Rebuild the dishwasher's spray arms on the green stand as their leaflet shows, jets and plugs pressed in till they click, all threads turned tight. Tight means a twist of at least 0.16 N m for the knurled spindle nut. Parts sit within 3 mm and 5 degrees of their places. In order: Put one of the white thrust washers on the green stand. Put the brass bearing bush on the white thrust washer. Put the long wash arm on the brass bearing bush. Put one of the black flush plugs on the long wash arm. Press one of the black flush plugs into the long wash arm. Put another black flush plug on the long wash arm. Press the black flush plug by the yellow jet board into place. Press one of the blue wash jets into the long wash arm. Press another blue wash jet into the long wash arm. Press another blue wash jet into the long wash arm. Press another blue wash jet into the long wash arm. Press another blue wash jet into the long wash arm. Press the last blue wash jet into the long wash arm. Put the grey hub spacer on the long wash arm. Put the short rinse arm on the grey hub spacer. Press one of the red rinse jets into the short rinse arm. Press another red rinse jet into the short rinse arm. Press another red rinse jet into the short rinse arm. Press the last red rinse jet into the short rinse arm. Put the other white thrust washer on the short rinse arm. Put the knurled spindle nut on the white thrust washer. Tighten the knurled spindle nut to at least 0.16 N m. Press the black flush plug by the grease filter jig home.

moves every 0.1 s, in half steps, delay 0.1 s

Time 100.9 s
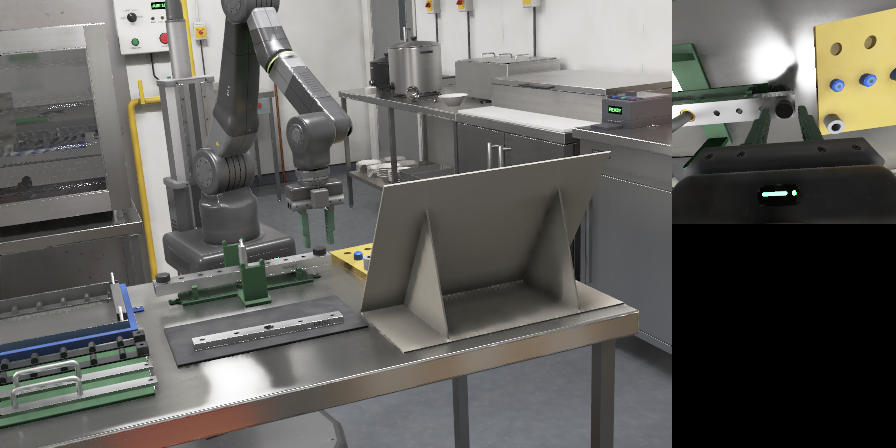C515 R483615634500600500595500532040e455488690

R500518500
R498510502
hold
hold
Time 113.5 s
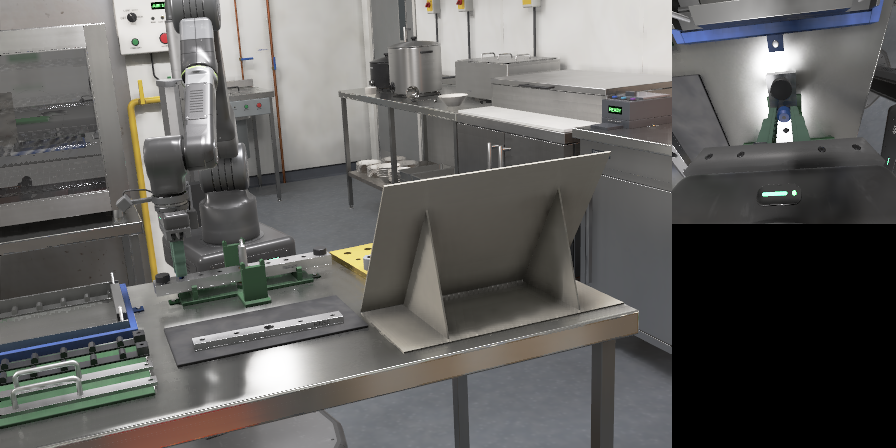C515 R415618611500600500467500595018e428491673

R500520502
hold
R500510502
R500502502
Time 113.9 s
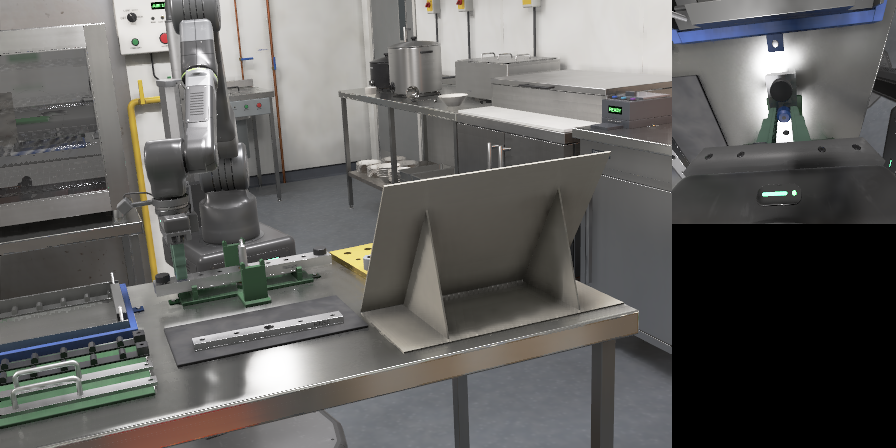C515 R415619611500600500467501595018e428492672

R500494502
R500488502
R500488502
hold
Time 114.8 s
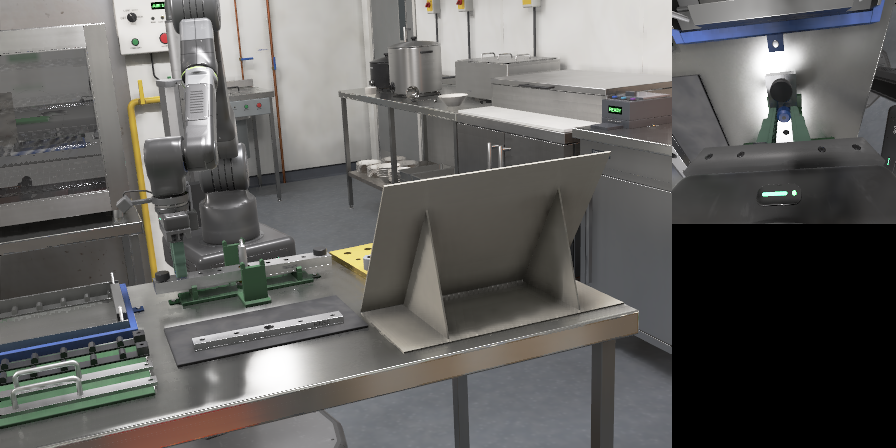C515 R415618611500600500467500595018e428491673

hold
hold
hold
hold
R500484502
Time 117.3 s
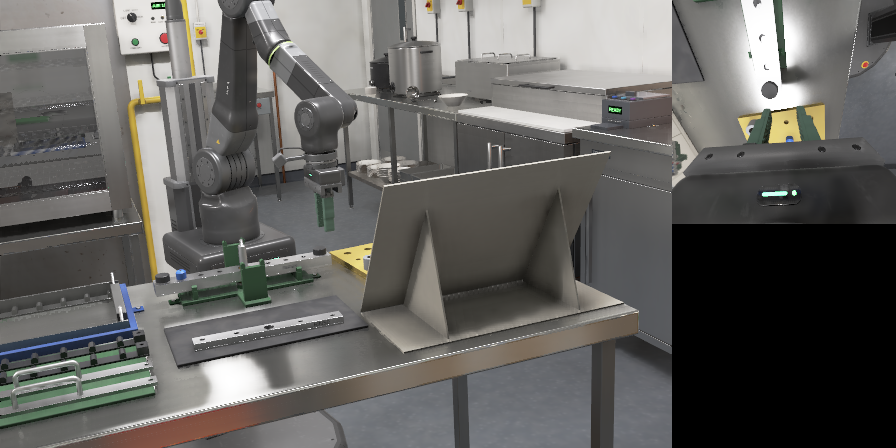C515 R490609642499600500467500595035e454486698

R583520534
R576524531
R563528528
R540528518
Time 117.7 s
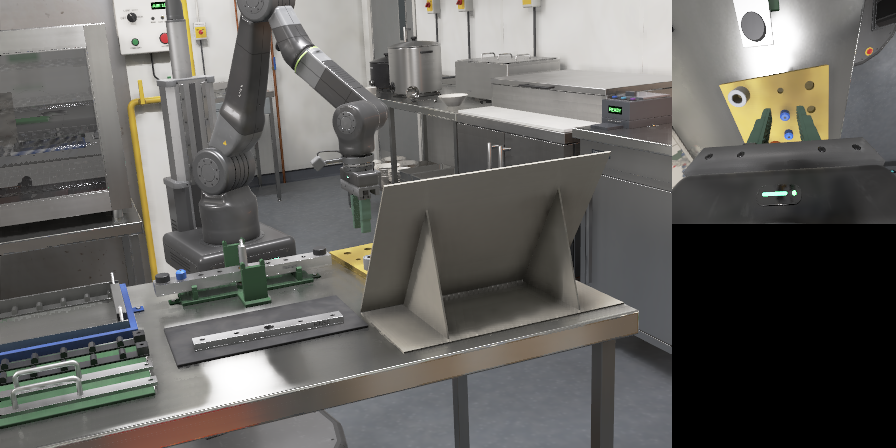C515 R509613650500600500467500595035e465489698

R518524509
R505514503
hold
hold
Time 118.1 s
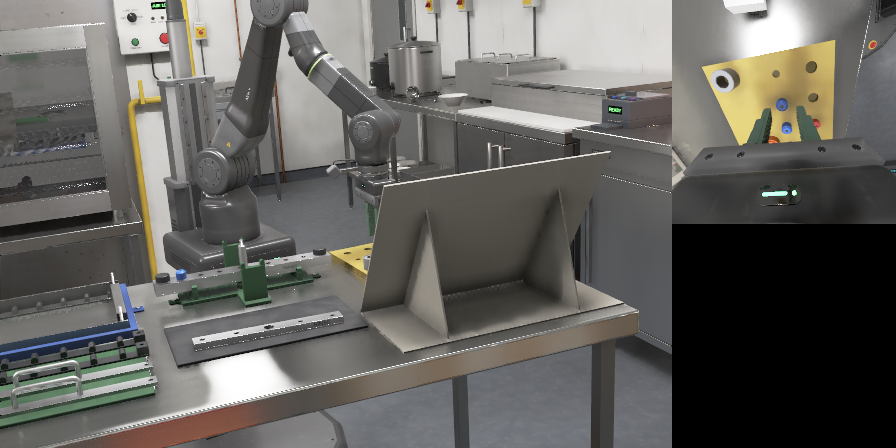C515 R515619653500600500467500595035e470492697

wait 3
R498498498
R496498499
hold
hold
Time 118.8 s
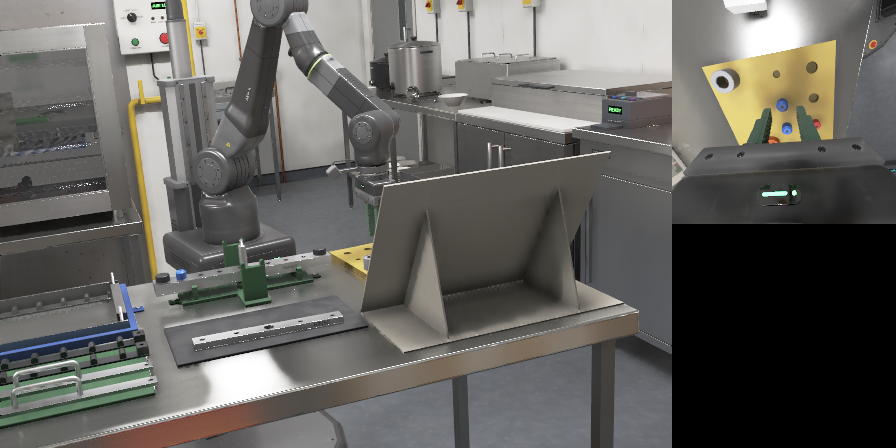C515 R515619652500600500467500595035e470492697

hold
R500508500
R500518498
R500526498
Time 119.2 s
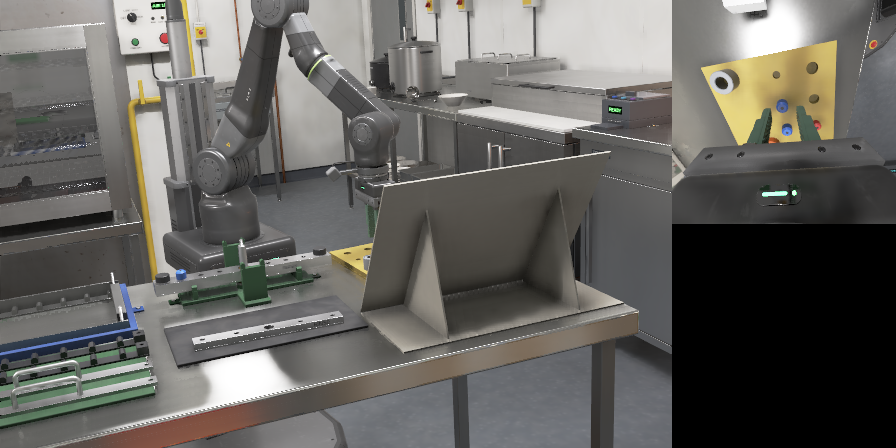C515 R515620652500600500467500595035e471492697

R498530498
R498528498
R500520498
R498510498
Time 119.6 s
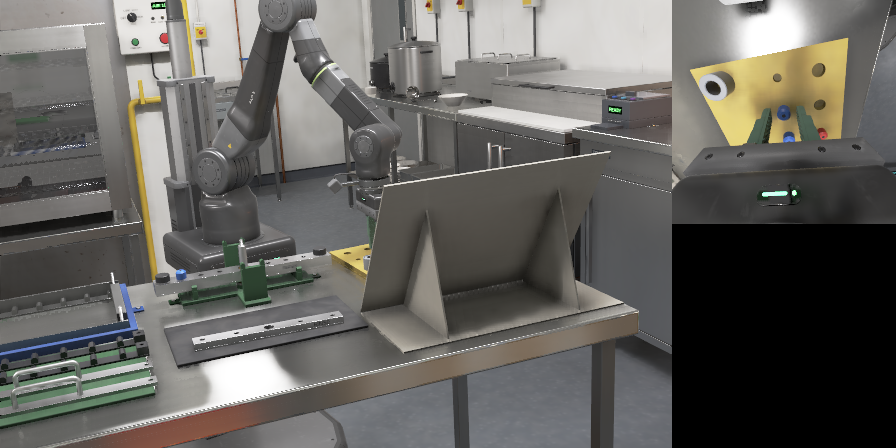C515 R515626652500600500467500595035e475495694

R498502500
hold
R498498500500500500465
hold
hold
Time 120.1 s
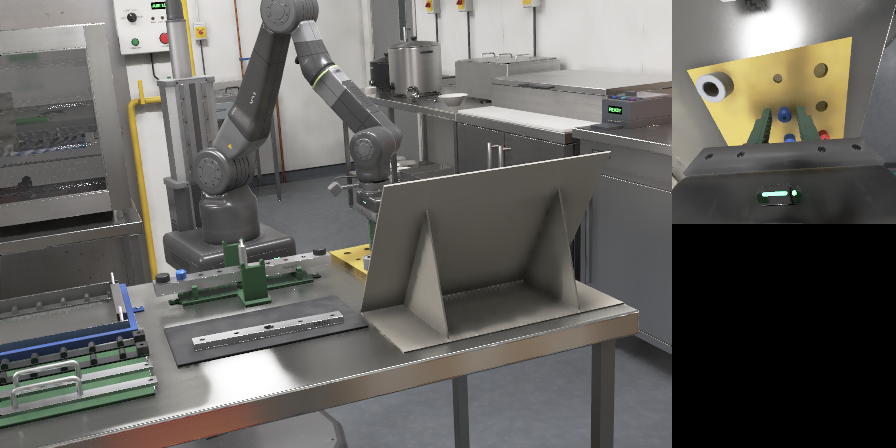C515 R515627651500600500467500595035e476496694

hold
hold
hold
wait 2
R498482500
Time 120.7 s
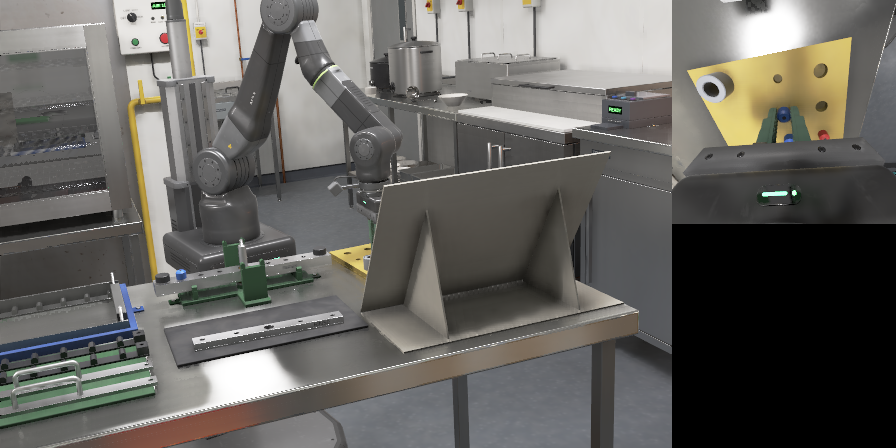C515 R515627651500600500467500595018e476496694

R496464501
R485448497500500500500
R471442490
R447442478
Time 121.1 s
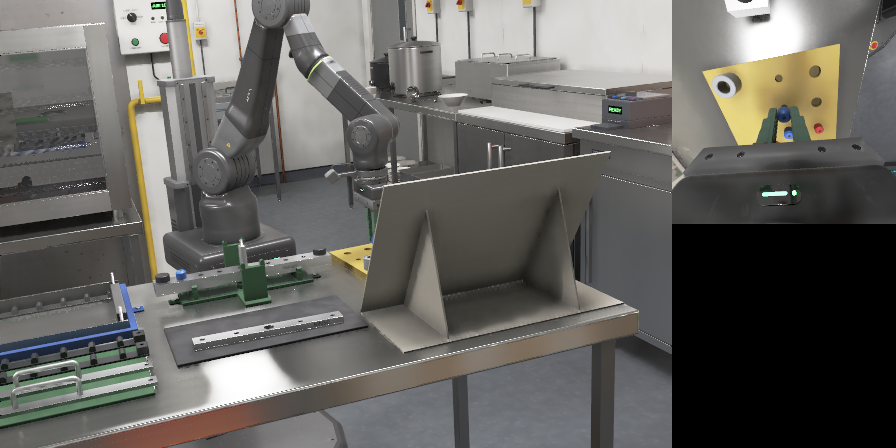C515 R513619651500600500467500595018e471493696

R422448469
R409460464
R405470462
R402476461
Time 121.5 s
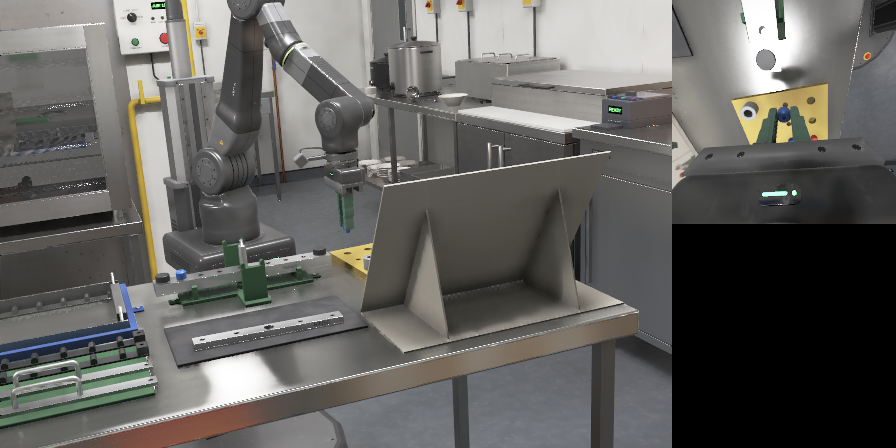C515 R496609643500600500467500595018e458487698

R400478461
R400480459
R400482459
R400482459
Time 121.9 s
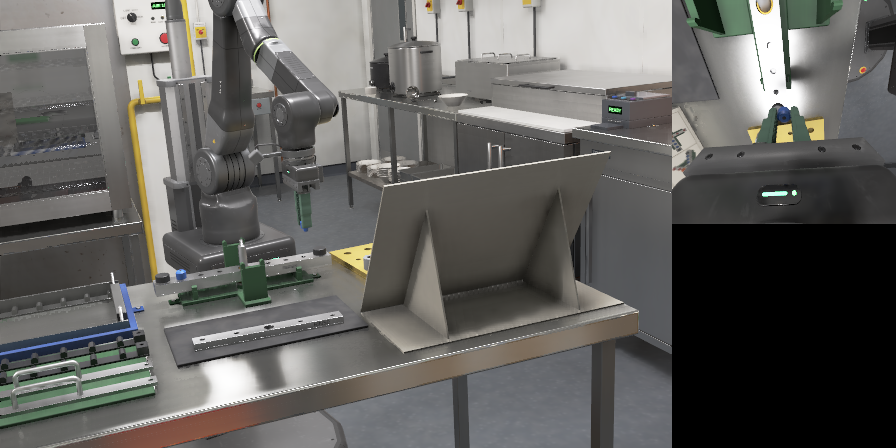C515 R474604634501600500467500595018e447484698

R400482461
R402482459
R402484459
R404488460
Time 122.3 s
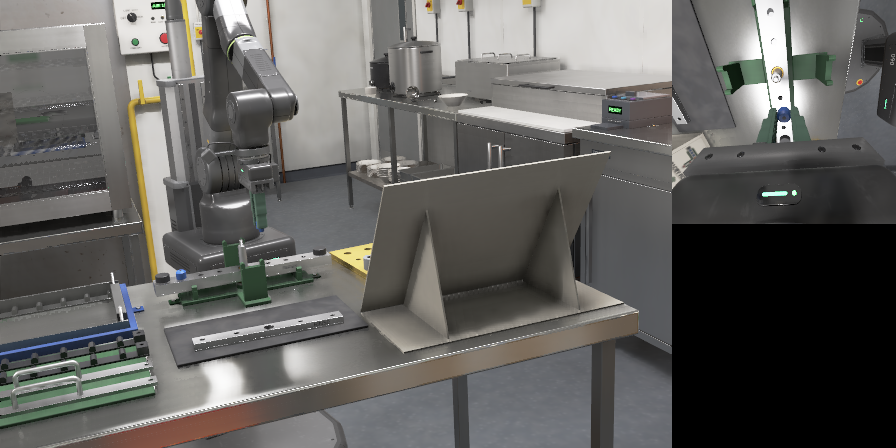C515 R453600625500600500467500595018e439483696

R406494462
R411504463
R419518465
R438534474
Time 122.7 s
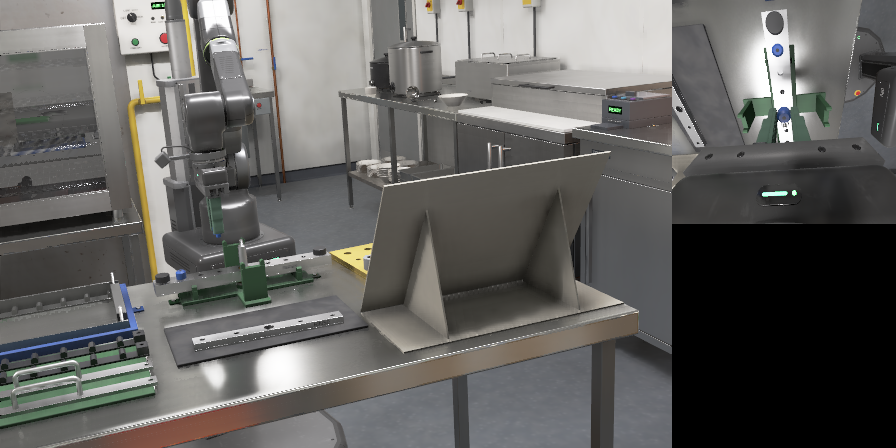C515 R432600617500600500467500595018e433484691

R456546483
R478546490
R491538498
R498522502
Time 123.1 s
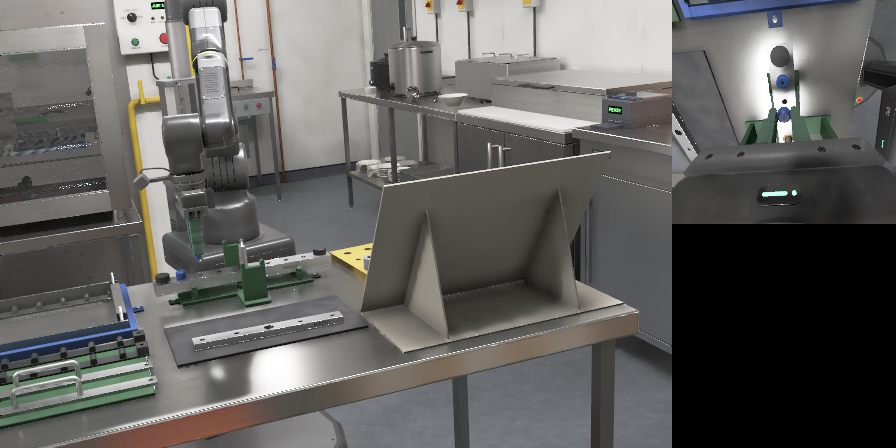C515 R424609613500600500467500595018e431487681

hold
hold
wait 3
R502498502
hold
